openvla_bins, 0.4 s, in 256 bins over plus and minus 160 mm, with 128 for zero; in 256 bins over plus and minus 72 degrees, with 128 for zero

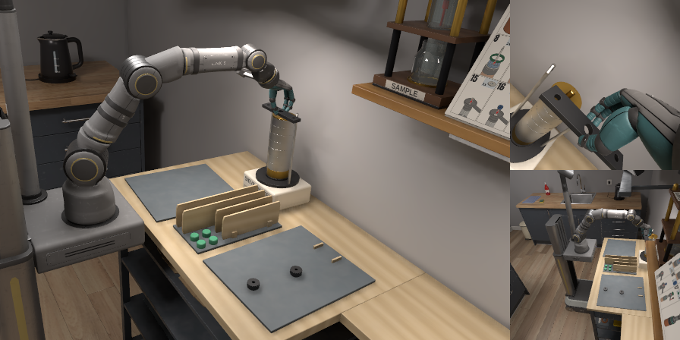R 81 -184 1474, 5 86 50, 82 -33 48, 22, tips 12 19 105, 20 54 105, 5 54 105. Base. Camera 1663, 8 -89 -44

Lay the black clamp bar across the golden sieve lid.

140 110 170 128 130 128 22 128 128 128 128 128 128 128 128 128 128 128 128
